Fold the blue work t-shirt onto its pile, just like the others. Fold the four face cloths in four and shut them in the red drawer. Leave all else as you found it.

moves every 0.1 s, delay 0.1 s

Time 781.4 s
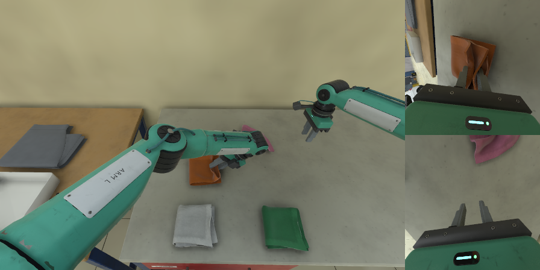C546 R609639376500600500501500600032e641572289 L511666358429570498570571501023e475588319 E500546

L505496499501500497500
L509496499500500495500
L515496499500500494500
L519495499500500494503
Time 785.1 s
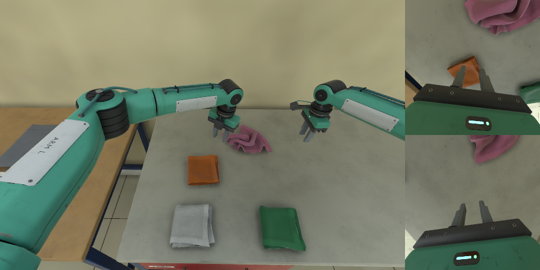C546 R606639376500600500501500600032e641572290 L517639376492600500582507443033e441570331 E500546

R491499498 L491499499 B501492500
R490499499 L490499498 B500491500
R488499499 L488499498 B500490501
R488498498 L488498498 B500488501
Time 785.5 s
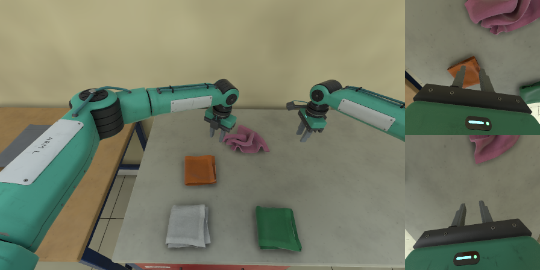C546 R602639376500600500501500600032e640572291 L513639375492600500582507443033e437570331 E500546

R487498498 L487499499 B501488500
R487499499 L488499499 B500487500
R486499499 L486499499 B500487500
R485499498 L485499498 B500486500
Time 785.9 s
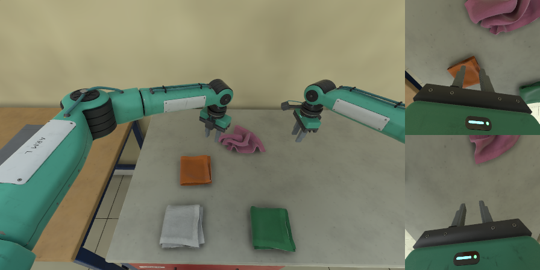C546 R597639376500600500501500600032e638572292 L508639375492600500582507443033e432570330 E500546

R485498497 L485499498 B501486500
R484498498 L484499498 B501485500
R484499499 L484499499 B501484501
R484499498 L483499499 B500484501
